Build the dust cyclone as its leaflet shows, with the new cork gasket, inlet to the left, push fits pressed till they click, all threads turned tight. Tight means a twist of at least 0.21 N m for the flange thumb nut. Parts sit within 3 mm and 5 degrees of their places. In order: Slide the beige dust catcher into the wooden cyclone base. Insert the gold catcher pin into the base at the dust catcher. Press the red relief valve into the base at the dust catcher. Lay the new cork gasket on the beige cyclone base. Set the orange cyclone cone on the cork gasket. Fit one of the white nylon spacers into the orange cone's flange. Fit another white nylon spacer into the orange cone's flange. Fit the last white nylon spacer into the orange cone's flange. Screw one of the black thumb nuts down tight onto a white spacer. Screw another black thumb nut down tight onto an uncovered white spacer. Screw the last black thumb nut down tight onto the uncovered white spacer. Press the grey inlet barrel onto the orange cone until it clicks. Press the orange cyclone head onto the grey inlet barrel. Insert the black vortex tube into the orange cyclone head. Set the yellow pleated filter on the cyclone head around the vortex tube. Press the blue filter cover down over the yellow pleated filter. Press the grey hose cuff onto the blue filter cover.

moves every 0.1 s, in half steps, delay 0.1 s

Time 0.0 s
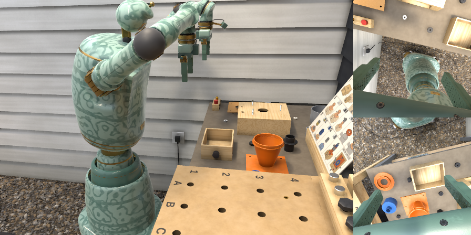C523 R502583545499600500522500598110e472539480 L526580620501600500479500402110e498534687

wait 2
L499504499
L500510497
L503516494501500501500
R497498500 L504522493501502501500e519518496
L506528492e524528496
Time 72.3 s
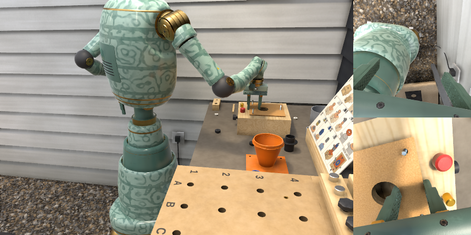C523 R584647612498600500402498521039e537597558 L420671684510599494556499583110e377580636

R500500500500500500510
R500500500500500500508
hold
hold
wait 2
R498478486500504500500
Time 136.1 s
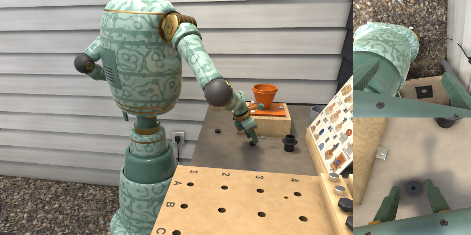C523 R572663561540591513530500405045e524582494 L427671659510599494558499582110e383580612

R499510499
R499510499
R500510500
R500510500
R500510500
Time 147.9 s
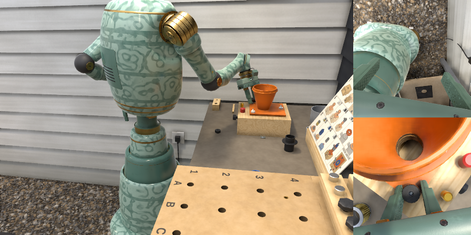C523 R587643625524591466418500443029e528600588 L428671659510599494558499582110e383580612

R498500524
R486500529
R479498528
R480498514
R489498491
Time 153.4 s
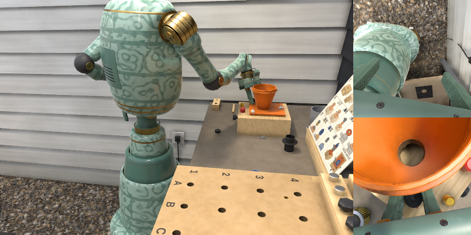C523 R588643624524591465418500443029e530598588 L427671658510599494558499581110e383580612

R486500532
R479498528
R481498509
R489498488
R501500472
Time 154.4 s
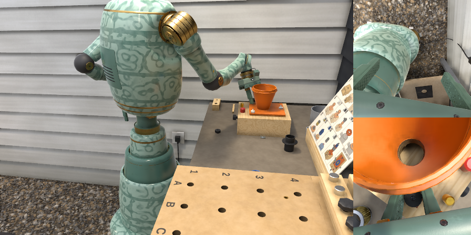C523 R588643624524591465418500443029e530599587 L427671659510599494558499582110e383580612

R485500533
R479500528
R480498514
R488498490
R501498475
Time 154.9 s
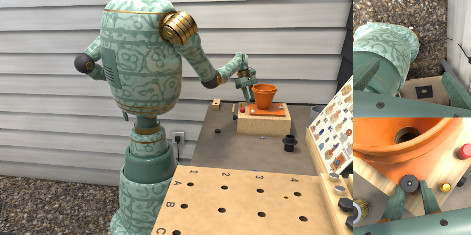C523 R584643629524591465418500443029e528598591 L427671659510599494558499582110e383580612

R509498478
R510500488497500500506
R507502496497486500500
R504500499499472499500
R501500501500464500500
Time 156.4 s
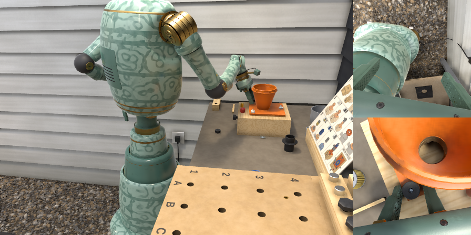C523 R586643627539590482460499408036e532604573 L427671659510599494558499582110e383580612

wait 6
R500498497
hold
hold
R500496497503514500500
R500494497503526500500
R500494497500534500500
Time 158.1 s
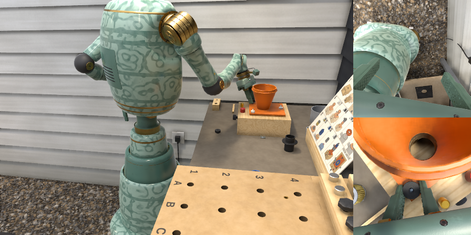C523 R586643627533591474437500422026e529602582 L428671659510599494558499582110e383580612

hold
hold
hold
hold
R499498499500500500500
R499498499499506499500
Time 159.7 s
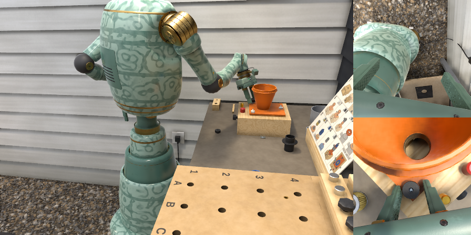C523 R586643627530591470429500429038e529601584 L427671659510599494558499582110e383580612

hold
hold
hold
R500500503
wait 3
Re510498493
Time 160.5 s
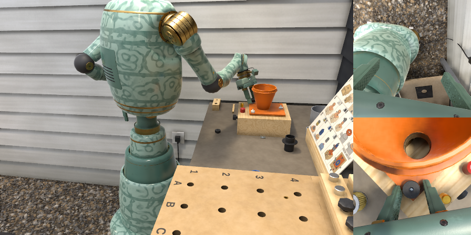C523 R586643627530591470429500429038e529601585 L427671659510599494558499582110e383580612

Re529492481
R500498500e545488474
R500498500e549482473
Re552478473
R500498500e554470476
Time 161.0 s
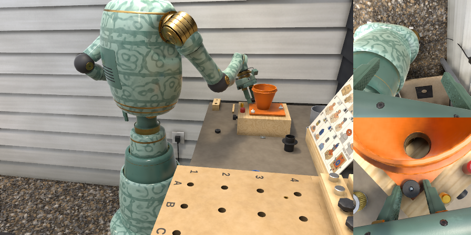C523 R586643627530590470429500429038e536599580 L427671659510599494558499582110e383580612

R500500500e554466479
R499500501e554460482
Re553454486
Re551448490
Re536460494
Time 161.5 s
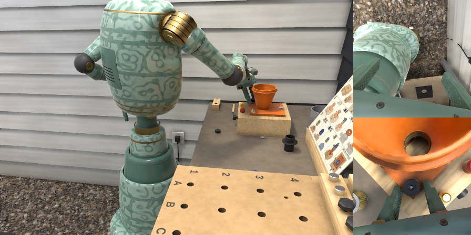C523 R586643627531590470429500429038e550589574 L427671659510599494558499582110e383580612

hold
hold
hold
R487470504
R472446502
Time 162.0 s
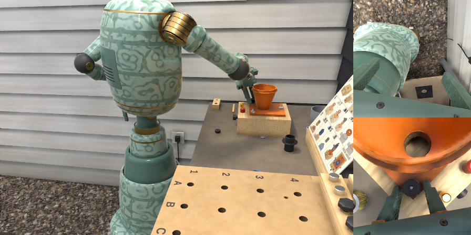C523 R586643627530590470429500430038e555584574 L427671659510599494558499582110e383580612

R452456466
R433478426499498499503e529488423
R424494401e542466408
R421500396e535464412
R420504391e518478414
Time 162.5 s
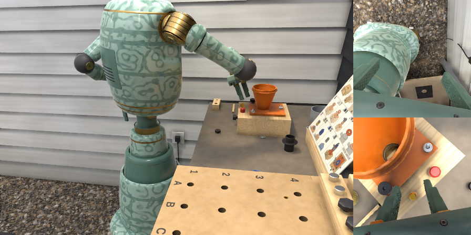C523 R570635612532590471430502429041e562579555 L427671658510599494558499582110e383580612

R426504392497500503505e505486415
R438506385e496492408
R454510378e483494395
R474516373
R495520373
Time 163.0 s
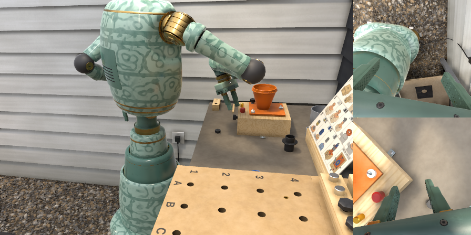C523 R554636583531591471430501429046e559577528 L427671659510599494558499582110e383580612

R517522372
R532524376499498501500
R538526379
R539526381
R540524382
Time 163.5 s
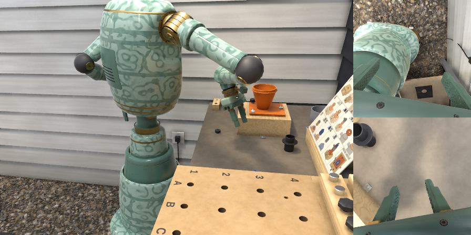C523 R560643549530591470431500428046e547561498 L427671659510599494558499582110e383580612

R540524382
R542524381
R540524382501498499500
R540526382
R539526381
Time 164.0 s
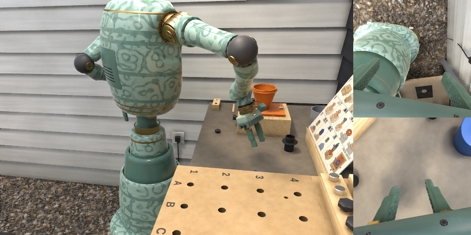C523 R570649517531590471432500427046e539544487 L427671659510599494558499582110e383580612

R540524382500500500500
R540524382
R537524388
R536524401
R526526434
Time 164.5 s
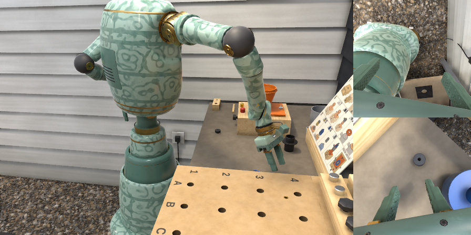C523 R580656486531590471432500427046e537541486 L427671658510599494558499582110e383580612

R517528465
R507522487
R506514495
hold
hold
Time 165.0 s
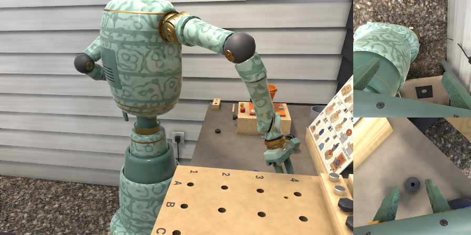C523 R584662478531591471432500427046e539546487 L427671659510599494558499582110e383580612

hold
R500502500
R501506499500498500500
R503508497
R503508497
R503510497
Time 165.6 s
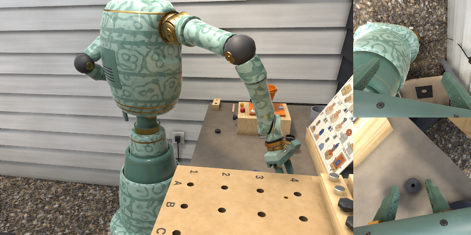C523 R584663478531591471433500426046e539547488 L427671659510599494558499582110e383580612

R501510499
R501510499
R501510499
R500510500
R499510499
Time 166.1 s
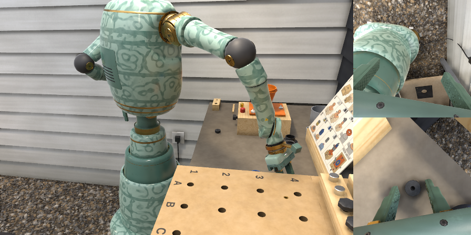C523 R585666477531591471433500426046e539550489 L427671659510599494558499582110e383580612

R499510499
R500508500
R499508501
R499510501
R500500500
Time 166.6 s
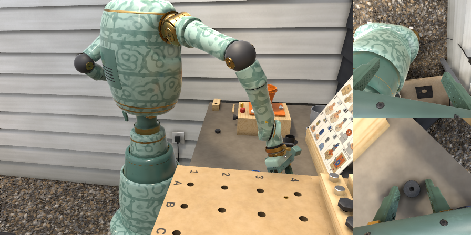C523 R585668477531590471433499426046e540552489 L427671659510599494558499582110e383580612

hold
hold
hold
hold
hold
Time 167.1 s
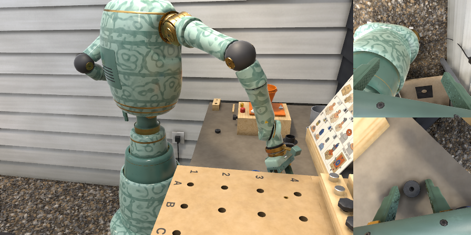C523 R585668477531590471433499426046e540552489 L427671659510599494558499582110e383580612

R499500501501500499460
R499500501501500499460
R500500500501500501460
R501500501500500500490
R501500501500500500490
R500500500500500500490
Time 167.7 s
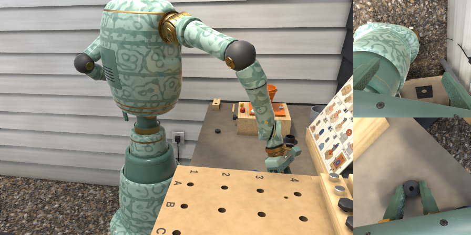C523 R585668477531591471433500426025e540551489 L427671659510599494558499582110e383580612

R500500500
hold
hold
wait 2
R500480514500494500500
R499464534500486500500
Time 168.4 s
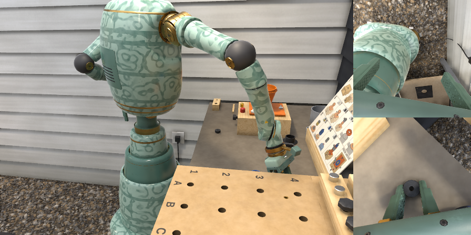C523 R585667477531591472433500426025e539550488 L427671659510599494558499582110e383580612

R498466571500470500500
R495480606500458500500
R495486626501450499500
R496488627501448499500
R495488629501448499500
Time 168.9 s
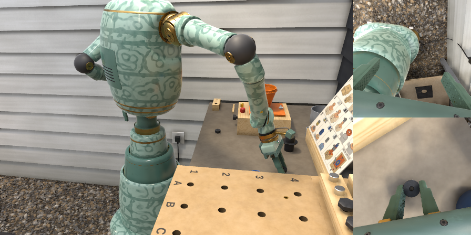C523 R584661498538591482457500410025e539547488 L427671659510599494558499582110e383580612

R493484630500448500500
R492474626500448500500
R492464623501446499500
R491450613501448499500
R492434609500448500500
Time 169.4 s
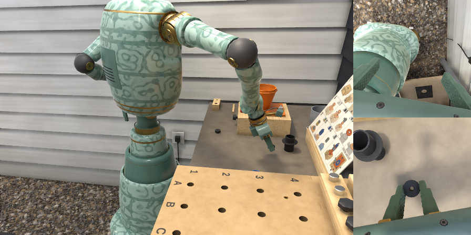C523 R583656532542591502505500400025e541550490 L427671659510599494558499582110e383580612

R491422602500448500500
R491418599500450500500
R490428603501450501500
R490442611501446501500
R489462620501446499500
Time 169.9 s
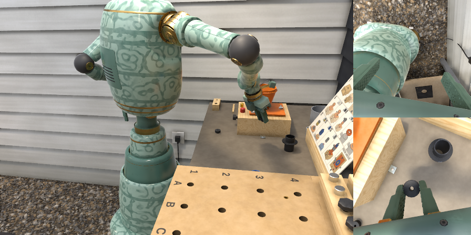C523 R581635563535591523554500416025e545550492 L427671659510599494558499582110e383580612

R488480624501448499500
R488492616500454500500e545550562
R491498604500458500500e542542565
R496512572500474500500e528534550
R500524538501490499500
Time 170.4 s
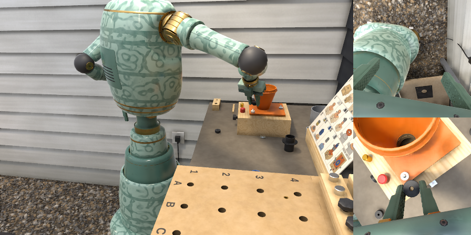C523 R579632591524591535583500444025e554560505 L427671659510599494558499582110e383580612

R502520514501498499500
R503512506
hold
hold
R500500500
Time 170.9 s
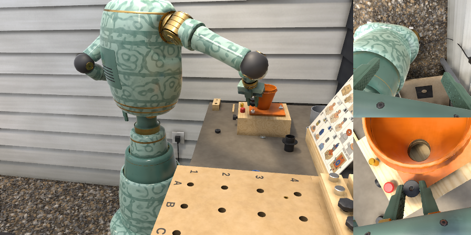C523 R579636597522591536585500448025e555564509 L427671659510599494558499582110e383580612

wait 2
R501502499
R501506499
R501510499
R501510499
R500508500
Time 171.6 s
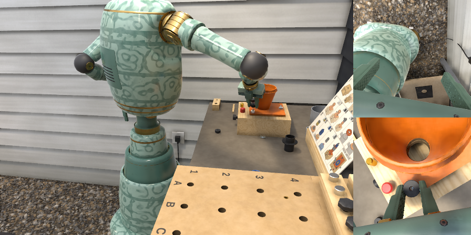C523 R580638597522591536585500448025e555565509 L427671659510599494558499582110e383580612

R499508499
R499508499
R500506500
R500506500
R500508500
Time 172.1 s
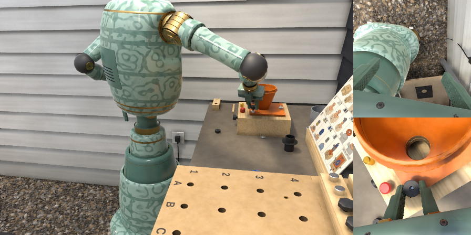C523 R580640597522590536585500448025e555566510 L427671659510599494558499582110e383580612

R500508500
R500506500
R500504500
hold
R500500500
hold
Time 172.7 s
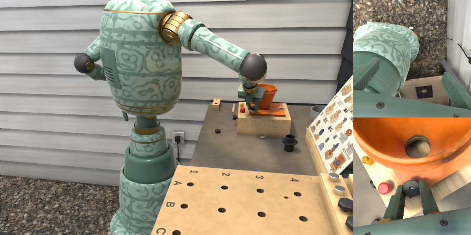C523 R580641597522590536585500448025e555567510 L427671659510599494558499582110e383580612

hold
hold
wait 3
R500502500500512500500
R500502500500526500500
R501502499499532501500
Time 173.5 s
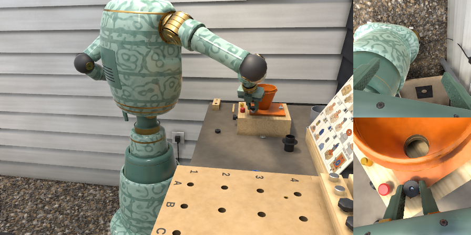C523 R580641597526590534580500440025e555568511 L427671659510599494558499582110e383580612

R501502499500534503500
R501502499501534501500
R501502499500534503500
R501502499500534503500
R501502499501530501510
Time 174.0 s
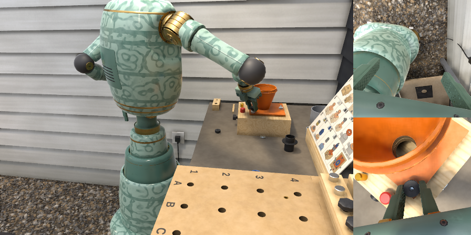C523 R580641597534591526561500421025e555571513 L427671659510599494558499582110e383580612

R501502499501520501503
R500502500
R501508501
R506514503
R517510506
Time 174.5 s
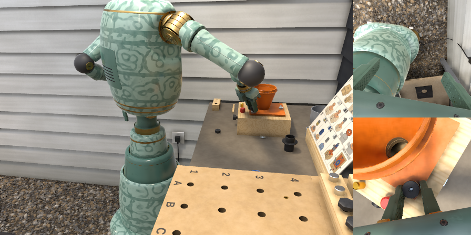C523 R580642597536591522551501414028e555573515 L427671659510599494558499582110e383580612

R524504511
R511500512
R494500508
R476498498
R465498489
